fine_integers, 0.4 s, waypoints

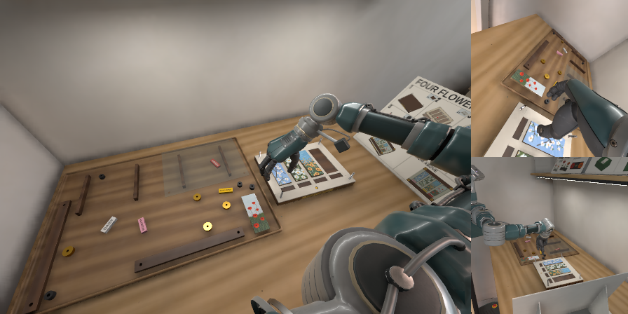R 321 -385 107, 0 -1 -100, 37 93 0, 64, tips 15 7 124, 24 86 125, 6 86 125, -10 41 65, -22 40 58. Base. Head -38 46. Camera 114 -55 560, 55 -42 -72, -61 -79 0
32092,-38525,10677,5930,30834,-76,6378,1453,723,12417,2376,8594,12542,617,8607,12523,-1023,4092,6457,-2192,3972,5848,0,0,0,-6621,8044

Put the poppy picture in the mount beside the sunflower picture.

30290,-29155,7800,5824,30935,4,6429,1456,710,12416,2373,8612,12542,614,8625,12525,-1022,3995,6614,-2069,3865,5988,5,6,1,-6615,8045
